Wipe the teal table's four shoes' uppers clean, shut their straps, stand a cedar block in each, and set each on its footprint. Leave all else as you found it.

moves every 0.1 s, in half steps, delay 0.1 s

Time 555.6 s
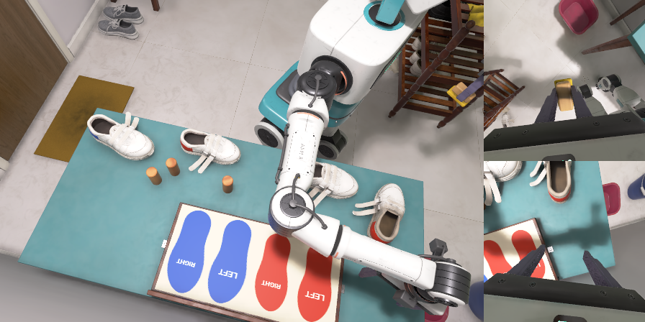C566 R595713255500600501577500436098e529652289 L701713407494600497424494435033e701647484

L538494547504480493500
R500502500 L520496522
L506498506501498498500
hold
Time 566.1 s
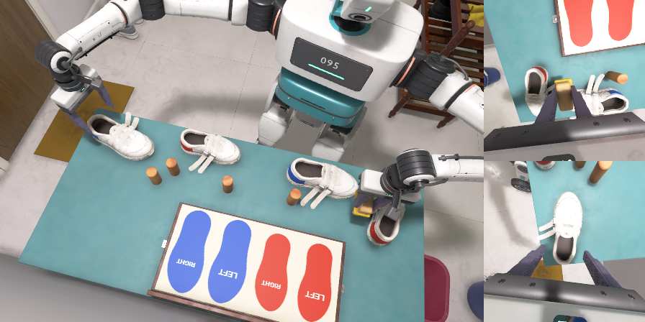C566 R396713383501600500452500412098e444652439 L589709310501600499403501522033e664644310

L386506572501470503500e374470466
R500500500 L386508572501470503500e366476478
L386510573501470503500e362484489
L386510573501470503500e361490502
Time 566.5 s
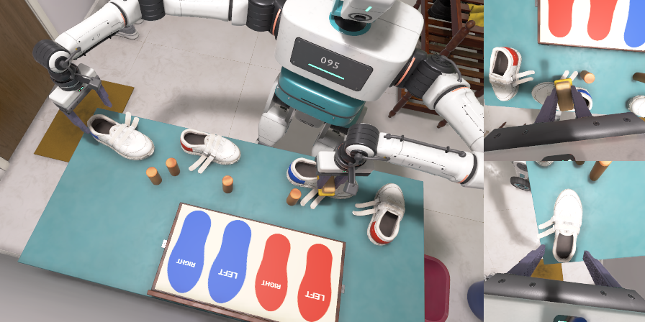C566 R395713383500600500452500412098e444652439 L565710325501600500400501500033e636637302

L386518572501470503500e366496514
L389526571501470503500e372504524
L390534569501472503500e378512533
L397540566501474503500e388518540
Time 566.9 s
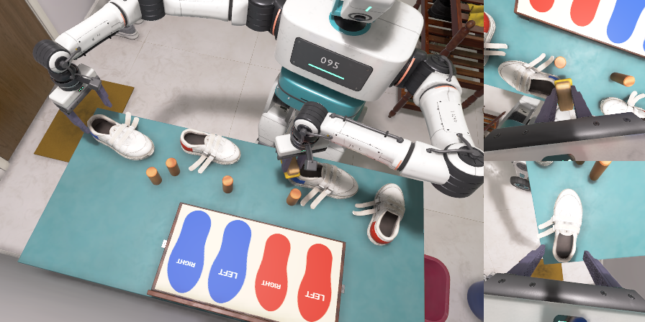C566 R395713383500600500452500412098e444652439 L542714341501600500403501478033e606636305

L422560550501480503500
L448576531501486503500
L474568513
R500500500 L492548502
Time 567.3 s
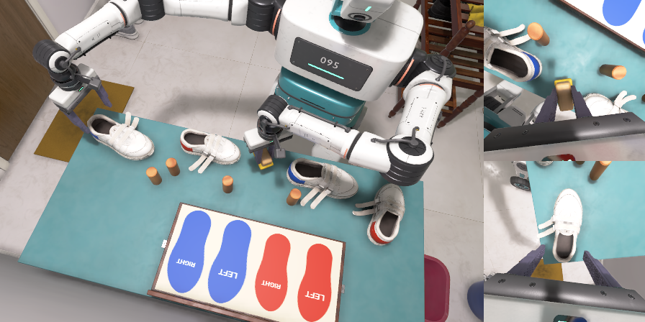C566 R395713383500600500452500412098e444652439 L525726352501600500407501463033e586642312

L498524499
hold
hold
hold
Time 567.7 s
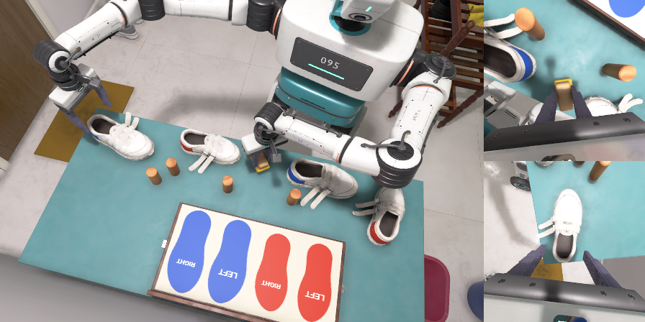C566 R395713383500600500452500412098e444652439 L524733352500600500407500462033e585646313

R500516500 L500512500
R501534498500498500500 L500526500
R500556500 L500528500
R500570500 L498522499
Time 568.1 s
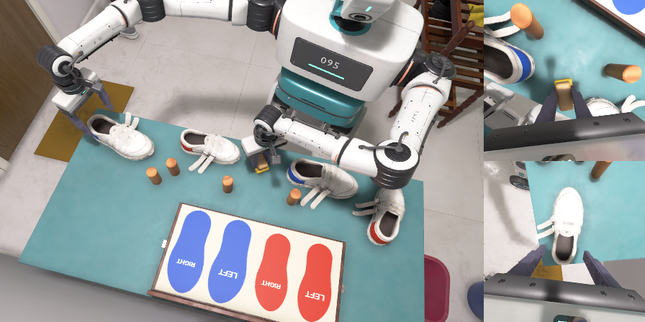C566 R395718382500600500453500412098e444653439 L524736352501600500407501462033e584648313

R500572500 L498512499
R498564499
R500546500
R500528500
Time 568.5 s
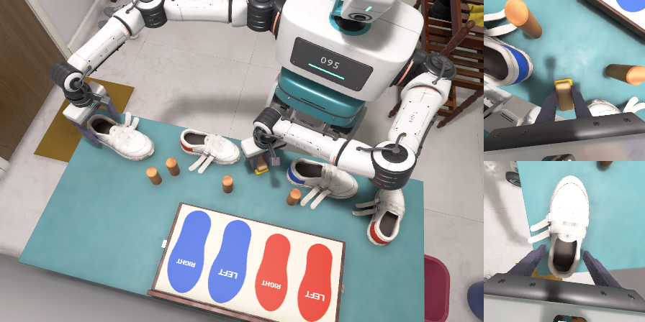C566 R395732383500600500453500412098e444658439 L524738352500600500407500462033e584649313

R500512500
hold
hold
R500500500500500500460 L502502501500500500521
R500500500500500500460
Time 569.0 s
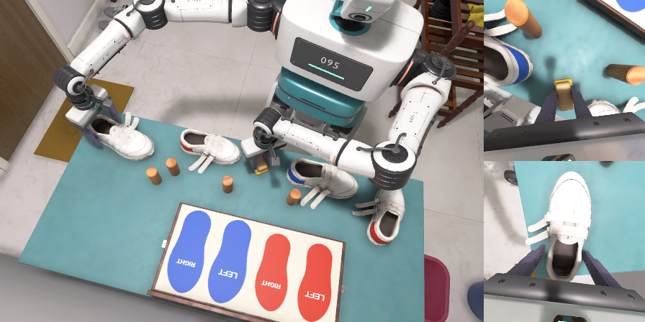C566 R395735383500600500453500412098e444659439 L524738352500600500407500462033e584649313

R500500500500500500460
hold
R500500500500500500460
R500500500500500500490
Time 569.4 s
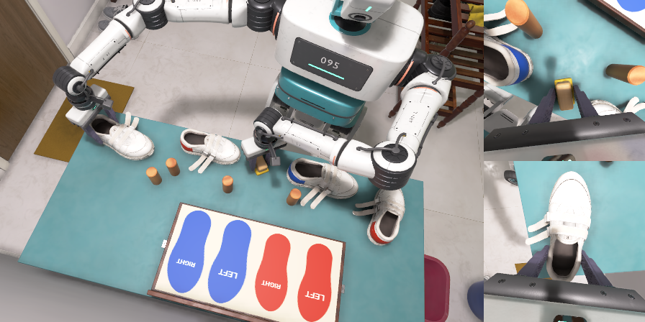C566 R395735383500600500453500412076e444659439 L524738352500600500407500462054e584649313

R500500500500500500490
R500500500500500500490
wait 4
R500480500 L500480500
R500456500 L500454500e507468499
R501420498 L501422498502502501500
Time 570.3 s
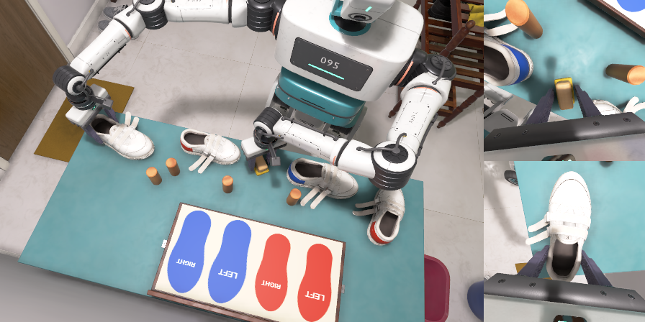C566 R395734383500600500453500412076e444659439 L524737352500600500407500462054e584649313

R503396499 L504400493503510504465
R505382498498496499500e502460501 L509392475507538513500
R512382495498488499500 L517398457511566525500
R527386488497474498500 L524416445513582535500
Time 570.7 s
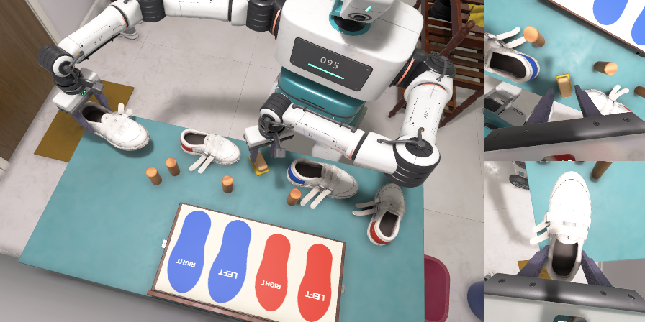C566 R395714382500600499454499411076e444652440 L524717350495600503403496474054e592639310

R545394482493458496500 L527434439508588539500
R558416478490442494500 L525452439501588544500
R569438475486432492500 L523468442497586546500
R576464471484428496500 L524476440492584551500e607554493
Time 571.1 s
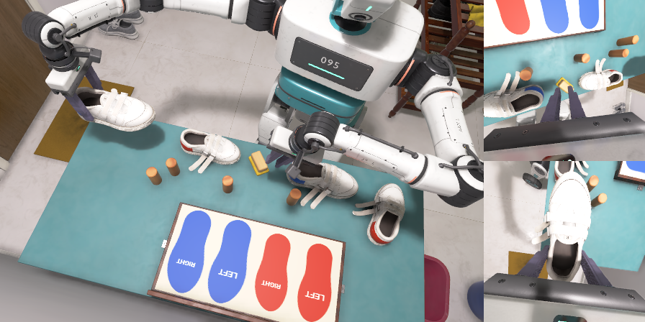C566 R404692379503600495483496402076e445646440 L530701337473594518412468535019e619645300

R576482471481426496500 L524476440488582555500
R576492471480426498500 L525474443481576558500
R574496470479428500500 L525474443476572560500e562594516
R576500471478428502500 L527474439472570562500e546602521
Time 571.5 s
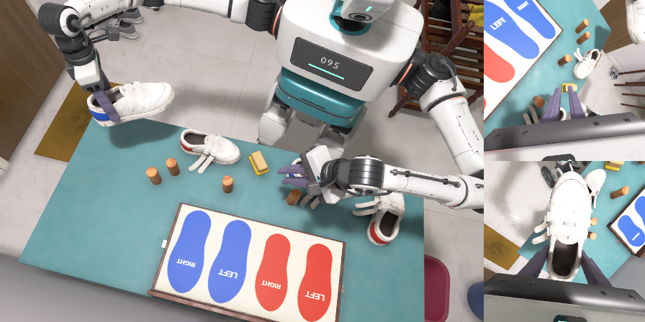C566 R420686373509598485537483409076e445648445 L535696324452581533465448578019e641657301

R576500471478428502500 L528478438470566566500e542576523
R576498471476428505500 L527474439466560568500e534552521
R577496470475426507500 L526472441464554569500e524540518
R578496471475426509500 L522478453468542558500
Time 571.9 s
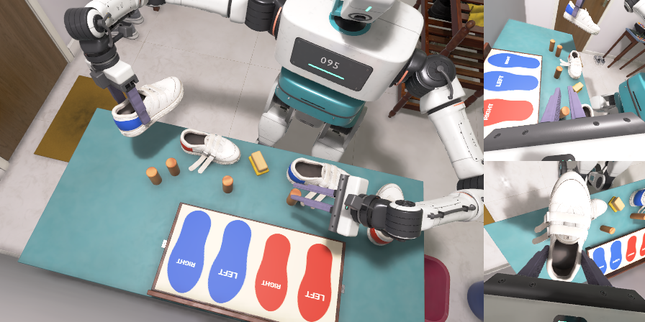C566 R437686366516596476579473446076e445650449 L541690311436562545530466589019e651674305

R578498471471426511500 L514486467477528542500
R577498472470428513500e502504513 L507492483485514523500
R579496473469428515500e502498508
R578496471468430516500 L500500500
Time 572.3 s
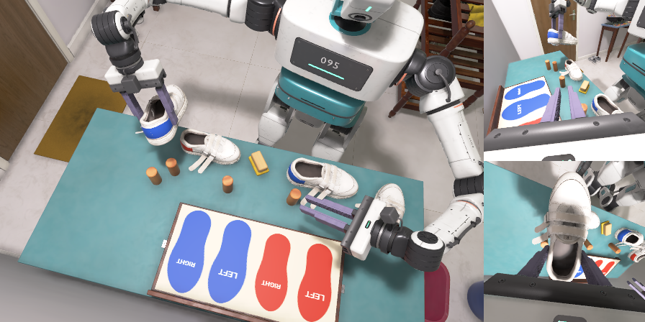C566 R454686360523591467597476502076e446651452 L545686303428548551556496583019e653679308

R578496471467430518500 L500500500500500500500
R578496471466432520500
R578496471465434522500 L500500500
R577496472463434525500
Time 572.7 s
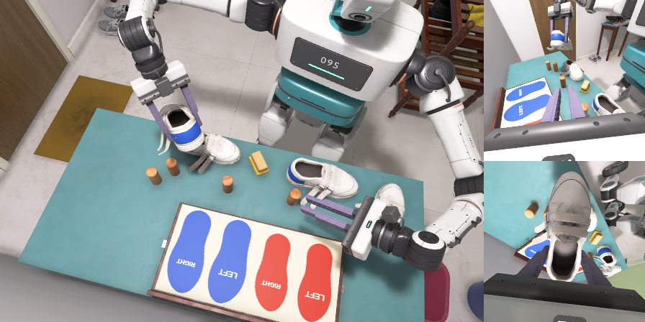C566 R471686353530586459583497555076e446652452 L545686303428548550556497583019e653679308

R577496472460434526500
R577496472460436526500
R578496471459438528500
R578500471457440531500e497498480
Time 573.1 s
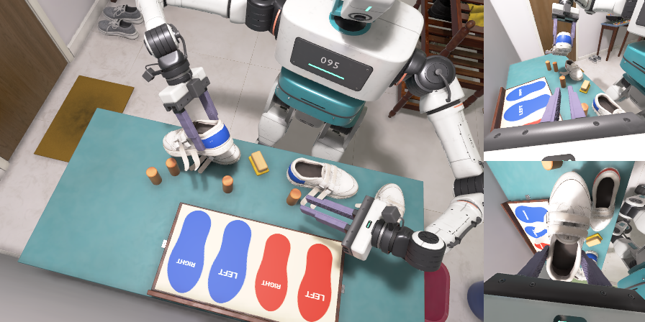C566 R488685347537579451545531584076e445653450 L545686303428548550556497583019e653679308

R576504471456442533500e497498477
R576508471455444535500e495508472
R577514472455446535500e494516465
R569530475459452532500e495516468
